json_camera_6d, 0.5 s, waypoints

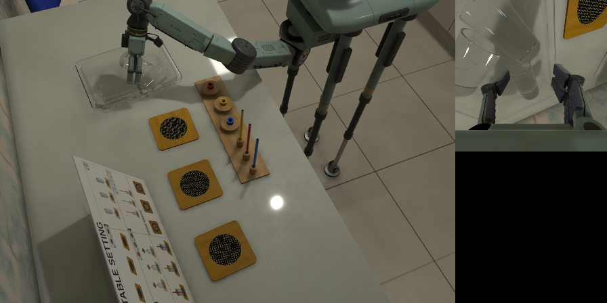R -323 -266 1440, -21 79 58, 19 61 -77, 79. Base. Camera 2236, 2 -53 -85
{"arm": {"position": [-0.323, -0.266, 1.440], "rotation": [0.959, 0.050, 0.278, 0.191, 0.611, -0.768], "gripper": 0.079}, "base": [0.000, 0.000, 0.000]}

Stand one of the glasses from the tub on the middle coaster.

{"arm": {"position": [-0.354, -0.282, 1.449], "rotation": [0.894, -0.109, 0.435, 0.415, 0.569, -0.710], "gripper": 0.079}, "base": [0.000, 0.000, 0.000]}
